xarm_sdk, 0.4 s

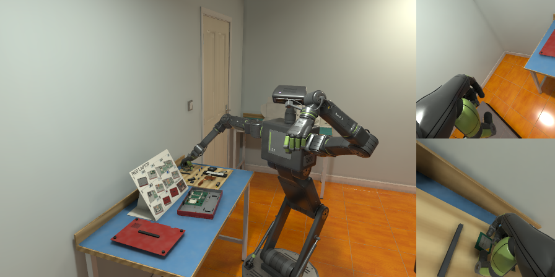R 243 -747 5, 1 -3 -100, 33 -94 3, 18, tips 17 23 106, 17 69 107, 7 43 75, -10 40 66, -21 39 60. L 482 356 504, -1 1 -100, -100 -9 1, 18, tips 17 -23 106, 17 -70 108, 6 -43 74, -10 -40 66, -22 -39 60. Base. Camera 1383 972 877, -59 -75 -29, -78 62 0
right.set_servo_cartesian([242.5, -747.2, 4.6, 178.0, 0.2, 19.4])
right.set_gripper_position(159)
right.move_thumb(17.1, 23.4, 105.8)
right.move_index(17.0, 69.5, 107.4)
right.move_middle(6.5, 43.2, 74.6)
right.move_ring(-9.8, 40.2, 66.2)
right.move_little(-21.2, 39.2, 59.8)
left.set_servo_cartesian([482.1, 355.6, 504.2, 179.5, 0.5, -85.1])
left.set_gripper_position(162)
left.move_thumb(16.6, -23.3, 106.5)
left.move_index(16.8, -70.2, 107.6)
left.move_middle(6.5, -43.1, 74.0)
left.move_ring(-9.9, -39.8, 65.8)
left.move_little(-21.5, -38.6, 59.6)
base.move(0.0, 0.0, 0.0)

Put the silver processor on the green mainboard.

right.set_servo_cartesian([242.4, -747.0, 3.4, 178.1, 0.1, 19.4])
right.set_gripper_position(104)
right.move_thumb(17.1, 28.5, 106.8)
right.move_index(17.0, 65.4, 108.3)
right.move_middle(6.0, 43.2, 74.4)
right.move_ring(-9.9, 40.6, 66.4)
right.move_little(-20.5, 39.2, 59.9)
left.set_servo_cartesian([482.1, 355.8, 504.4, 179.5, 0.4, -85.1])
left.set_gripper_position(167)
left.move_thumb(16.5, -23.1, 107.0)
left.move_index(16.6, -70.2, 107.6)
left.move_middle(6.5, -43.2, 74.1)
left.move_ring(-10.0, -40.0, 65.7)
left.move_little(-21.3, -38.6, 59.8)
base.move(0.0, 0.1, 0.0)
